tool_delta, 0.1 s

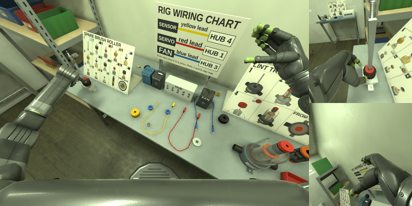R 298 182 346, -89 0 46, 42 -39 82, 96, tips 15 -12 123, 21 106 124, 4 106 125, -13 107 122, -28 104 102. L -466 522 543, 11 87 47, 97 0 -23, 24, tips 15 -19 124, 15 -72 126, 7 -45 64, -10 -43 56, -22 -42 51. Base. Head 0 54. Camera 620, 0 81 58, 100 0 0

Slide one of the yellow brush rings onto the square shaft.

R501500500 L488511468497500504504t500505500i500494500m500501505r500502507l500501503 B500500500 E499499
